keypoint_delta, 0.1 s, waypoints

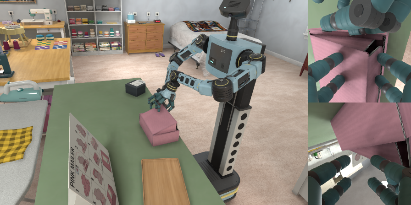R 19 691 1203, -48 14 -87, 80 -34 -50, 26, tips 19 -20 131, 19 23 131, -19 20 131, -19 -20 131. L 75 686 1141, -34 93 -14, 86 37 34, 45, tips 19 31 131, 19 -30 131, -19 -30 131, -19 31 131. Base. Camera 1655, 2 49 87, 100 -4 0

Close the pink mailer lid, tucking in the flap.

R484478553503497499496501503t500500500i500498500m500500500r500501500 L480497492530498512559531523t500494499i500508499m500508499r500490498 B500499500
